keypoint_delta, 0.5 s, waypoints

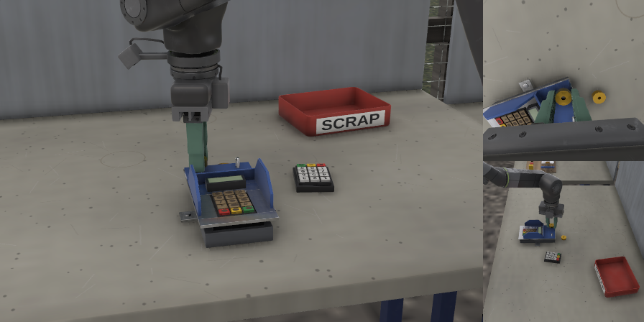R -65 335 830, 0 100 0, 7 0 100, 25. Base. Camera 390, -1 38 93, 100 1 0

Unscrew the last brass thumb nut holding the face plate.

R500501500515499528483499471 B500500500
